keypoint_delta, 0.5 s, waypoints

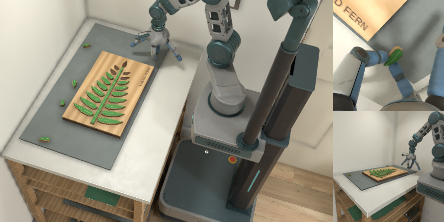R 59 1416 1355, 0 100 0, 31 0 95, 9, tips 0 -14 158, 116 0 145, 0 14 157, -114 0 146. Base. Camera 1491, 6 81 59, 100 -8 0

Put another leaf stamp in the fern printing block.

R475496489509501508492501494t500502499i502500498m500495499r500500500
